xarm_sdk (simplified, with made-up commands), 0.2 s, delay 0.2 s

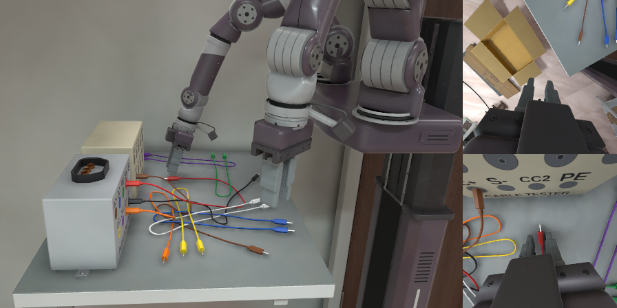R 513 -200 46, 30 4 -95, 14 -99 0, 25. L 325 396 238, 4 -4 -100, -71 -70 0, 25. Base. Camera 465 989 524, -10 -93 -34, -99 10 4
right.set_servo_cartesian([512.8, -199.8, 46.2, 179.7, -17.7, 8.4])
right.set_gripper_position(225)
left.set_servo_cartesian([325.4, 396.3, 237.8, -179.9, -3.2, -45.5])
left.set_gripper_position(225)
base.move(0.0, 0.0, 0.0)

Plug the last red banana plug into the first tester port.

right.set_servo_cartesian([504.7, -200.9, 30.9, 180.2, -17.6, 3.6])
left.set_servo_cartesian([325.4, 396.4, 237.8, -180.0, -3.2, -45.5])
